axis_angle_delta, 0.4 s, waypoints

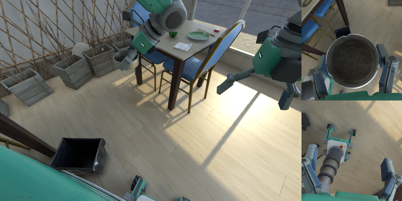R 397 -120 1012, 0 0 -100, 0 -100 0, 116. L 475 276 994, -18 68 -71, 97 26 0, 92. Base. Camera 116 28 1239, 62 25 -75, 37 -93 0

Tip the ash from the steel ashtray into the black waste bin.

right position: 0.0 0.1 0.0; rotation: -0.63 -0.78 -0.04 0.1
left position: -3.3 8.4 -7.0; rotation: 0.00 0.02 1.00 9.8; gripper: 8.3
base: 0.1 0.0 0.0
